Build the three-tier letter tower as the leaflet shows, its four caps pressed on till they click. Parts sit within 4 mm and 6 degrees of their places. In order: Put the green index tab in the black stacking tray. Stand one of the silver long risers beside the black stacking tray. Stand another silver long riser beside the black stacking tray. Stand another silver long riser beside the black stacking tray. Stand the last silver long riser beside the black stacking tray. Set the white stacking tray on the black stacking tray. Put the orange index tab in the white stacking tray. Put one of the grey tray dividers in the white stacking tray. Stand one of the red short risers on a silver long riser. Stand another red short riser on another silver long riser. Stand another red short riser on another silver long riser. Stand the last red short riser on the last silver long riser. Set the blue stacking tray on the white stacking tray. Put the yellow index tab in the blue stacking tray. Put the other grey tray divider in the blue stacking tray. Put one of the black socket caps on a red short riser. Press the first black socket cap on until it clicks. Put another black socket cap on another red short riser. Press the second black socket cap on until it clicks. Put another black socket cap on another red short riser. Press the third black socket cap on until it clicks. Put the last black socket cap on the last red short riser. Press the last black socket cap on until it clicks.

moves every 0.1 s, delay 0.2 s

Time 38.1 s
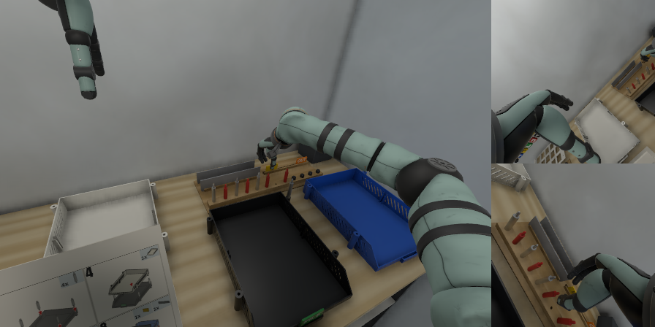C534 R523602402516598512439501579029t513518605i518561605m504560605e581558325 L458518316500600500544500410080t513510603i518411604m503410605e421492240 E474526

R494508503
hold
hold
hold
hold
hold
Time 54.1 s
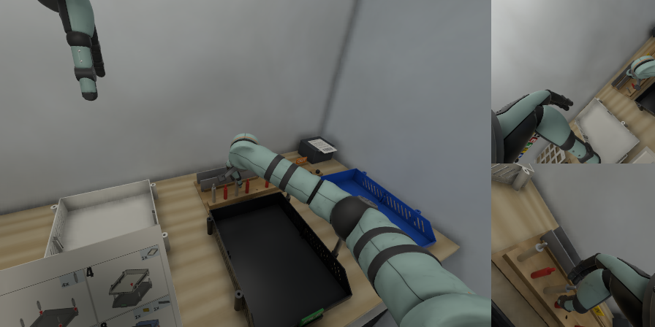C534 R501618395521597509456501590030t512518604i518561605m504561605e561581325 L458518317500600500544500410080t513510603i518411604m503410605e421492240 E474526

hold
hold
hold
Rt501512500i500490500m500490501
hold
R500498499i500490500m500489501
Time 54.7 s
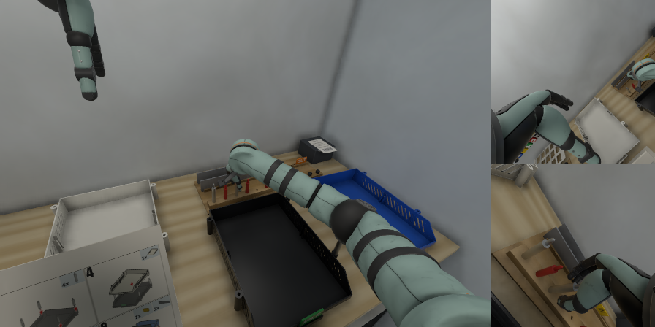C534 R501620395521597510456501590029t512518604i518560605m504560605e561582325 L458518317500600500544500410080t513510603i518411604m503410605e421492240 E474526

Rm500492499
hold
Rt500502500i500497499m500496498
Rt500503500i500497499m500494498
Rt500505499i499497498m500493497
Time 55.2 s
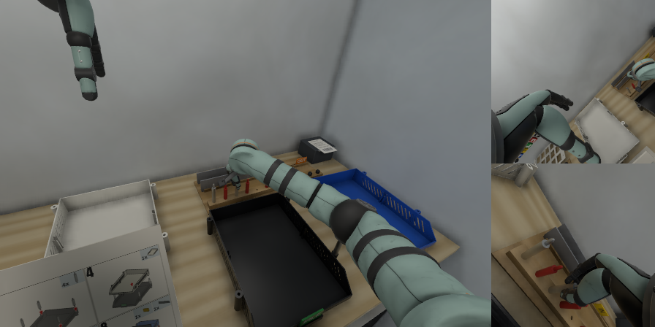C534 R501620395521597510456500590008t513528605i518550606m504548606e561582325 L458518317500600500544500410080t513510603i518411604m503410605e421492240 E474526

Rt500507498m500492497
Rt500509497
Rt500510496i500499500
hold
R500497498
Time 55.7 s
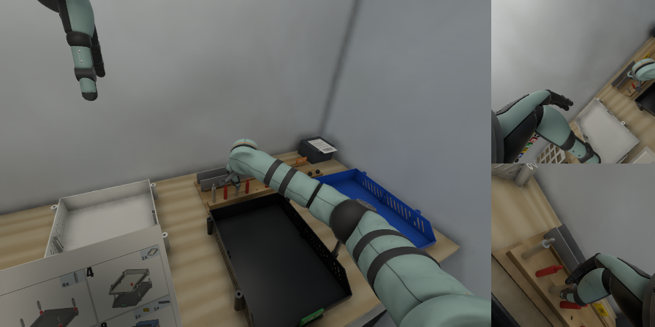C534 R501620395521597510456501590005t514528605i517549605m503544605e561582325 L458518317500600500544500410080t513510603i518411604m503410605e421492240 E474526

R500491498
R500484499
R500480499
R500479498
R500478495500501500500
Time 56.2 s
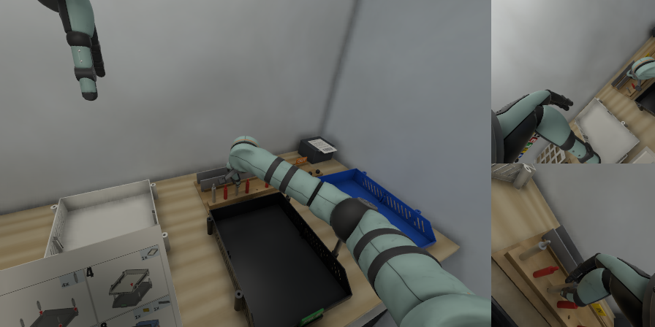C534 R501615395521597510456500590004t515530604i517550605m503544605e561580325 L458518317500600500544500410080t513510603i518411604m503410605e421492240 E474526

R500476491500503500500
R498472482500506500500
R494470472500508500500
R488476465500508500500
R481485461500508500500
